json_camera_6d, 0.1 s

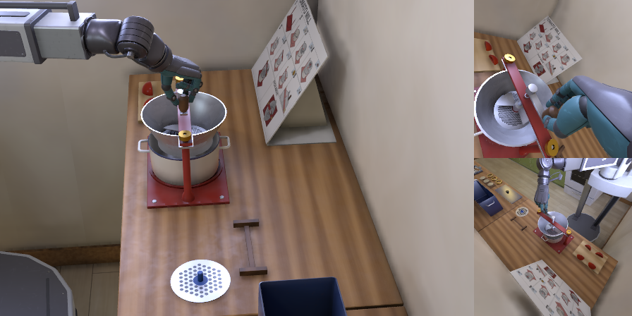R -128 -139 1729, 1 80 61, 80 -37 47, 16, tips 15 32 122, 24 61 122, 6 66 123, -8 28 64, -17 31 57. Base. Camera 1142, 0 -81 -58
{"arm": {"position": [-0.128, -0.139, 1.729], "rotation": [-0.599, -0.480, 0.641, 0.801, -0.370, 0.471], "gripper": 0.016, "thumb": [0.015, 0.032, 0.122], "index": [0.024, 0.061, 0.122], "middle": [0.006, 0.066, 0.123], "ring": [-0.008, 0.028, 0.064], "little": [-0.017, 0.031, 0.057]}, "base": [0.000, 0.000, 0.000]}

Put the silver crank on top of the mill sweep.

{"arm": {"position": [-0.128, -0.135, 1.731], "rotation": [-0.599, -0.470, 0.648, 0.801, -0.375, 0.467], "gripper": 0.001, "thumb": [0.016, 0.049, 0.116], "index": [0.023, 0.056, 0.121], "middle": [0.006, 0.054, 0.119], "ring": [-0.008, 0.028, 0.063], "little": [-0.017, 0.031, 0.057]}, "base": [0.000, 0.000, 0.000]}
